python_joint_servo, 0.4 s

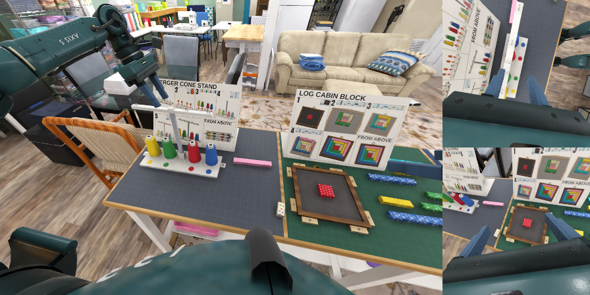R joints 1 57 32 137 -101 86 7, 397 -320 325, 69 32 -65, 43 -90 0, 110. L joints 101 52 -90 69 -66 93 -69, 543 309 312, 1 -38 -93, -100 -1 -1, 45. Torso joints 453. Base. Head 12 44. Camera 110 17 565, 70 15 -70, 21 -98 0
right.servo_j([0.016, 0.990, 0.560, 2.384, -1.771, 1.508, 0.121])
right.gripper.move(0.110)
left.servo_j([1.761, 0.900, -1.565, 1.208, -1.149, 1.618, -1.200])
left.gripper.move(0.045)
torso.move(0.453)
base.move(0.000, 0.000, 0.000)
head.move(0.209, 0.769)

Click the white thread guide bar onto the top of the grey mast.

left.servo_j([1.795, 1.192, -1.515, 1.680, -1.123, 1.618, -1.002])
